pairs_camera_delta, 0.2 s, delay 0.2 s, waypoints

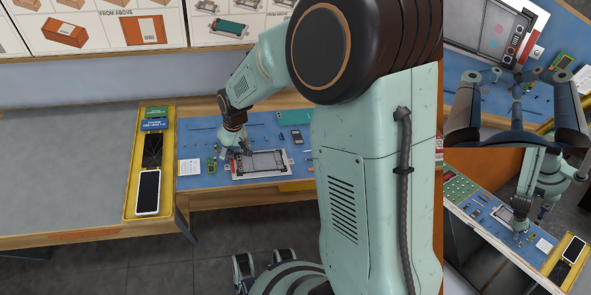R 32 12 739, -1 53 85, -100 -1 0, 16, tips 0 -15 132, 14 8 133, -14 8 133. Base. Camera 1488, 0 -53 -85

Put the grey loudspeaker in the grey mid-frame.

position x=+89 y=+22 z=-14 rotation rx=-0.3 ry=-8.7 rz=-14.6 grip=-15 thumb thumb_x=+0 thumb_y=+2 thumb_z=-2 index index_x=-4 index_y=-2 index_z=-2 middle middle_x=+4 middle_y=-2 middle_z=-3 | base forward=+0 left=+0 turn_left=+0.0
